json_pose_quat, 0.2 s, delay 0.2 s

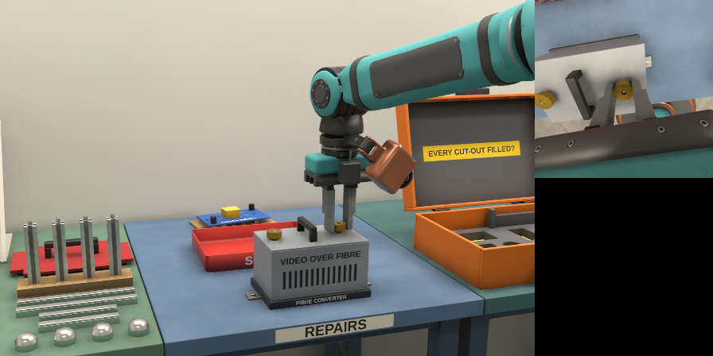R 569 57 119, 0 0 -100, -10 -99 0, 24. Camera -357 670 454, 87 -45 -23, -46 -89 0
{"arm": {"position": [0.569, 0.057, 0.119], "rotation": [0.000, 0.999, -0.051, 0.000], "gripper": 0.024}}

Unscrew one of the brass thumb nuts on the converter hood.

{"arm": {"position": [0.568, 0.057, 0.118], "rotation": [0.001, 0.916, -0.401, -0.001], "gripper": 0.039}}
